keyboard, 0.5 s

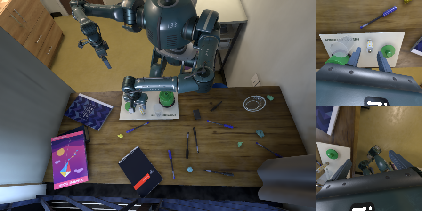R -367 637 627, 0 100 -1, -40 1 92, 110. L -166 717 350, 1 100 0, -96 1 27, 48. Base. Camera 839, -8 90 44, 100 9 0

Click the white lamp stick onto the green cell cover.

L> a1 f11 w1
